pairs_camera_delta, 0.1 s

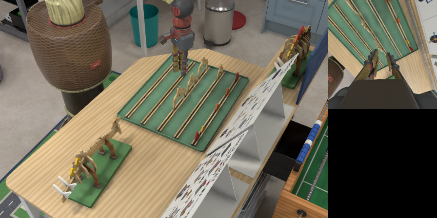R 69 -158 1489, 2 71 71, 48 61 -63, 26. Base. Camera 1171, -3 -71 -71

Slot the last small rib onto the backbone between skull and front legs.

position x=+36 y=-18 z=+36 rotation rx=+0.0 ry=-3.5 rz=-4.3 | base forward=+0 left=+0 turn_left=+0.0
